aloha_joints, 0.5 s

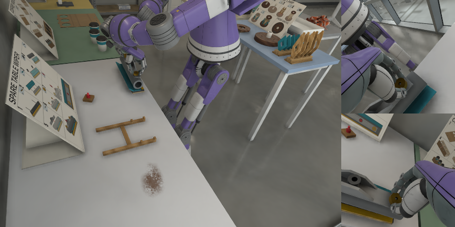R joints 11 49 -43 133 -1 -80 71, 315 -187 874, 0 0 -100, 98 -21 0, 18, tips 13 29 124, 25 61 126, 6 62 124, -10 43 56. L joints 73 6 -93 73 92 -101 -130, 319 -9 873, 0 0 -100, 94 -35 0, 18, tips 16 -31 124, 24 -66 125, 6 -62 124, -10 -43 56. Torso joints 522. Base. Camera 615 851 1428, -39 -64 -66, -90 43 11
[1.278, 0.099, -1.618, 1.272, 1.606, -1.766, -2.275, 0.19, 0.016, -0.031, 0.124, 0.024, -0.066, 0.125, 0.006, -0.062, 0.124, -0.010, -0.043, 0.056, 0.197, 0.858, -0.751, 2.313, -0.021, -1.404, 1.246, 0.19, 0.013, 0.029, 0.124, 0.025, 0.061, 0.126, 0.006, 0.062, 0.124, -0.010, 0.043, 0.056, 0.522, 0.000, 0.000, 0.000]

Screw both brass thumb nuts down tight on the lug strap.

[1.248, 0.160, -1.560, 1.297, 1.643, -1.691, -2.097, 0.23, 0.016, -0.030, 0.124, 0.024, -0.067, 0.125, 0.006, -0.064, 0.124, -0.010, -0.042, 0.056, 0.212, 0.954, -0.763, 2.314, 0.064, -1.235, 1.131, 0.22, 0.013, 0.027, 0.124, 0.025, 0.064, 0.126, 0.006, 0.063, 0.124, -0.010, 0.043, 0.056, 0.522, 0.000, 0.000, 0.000]
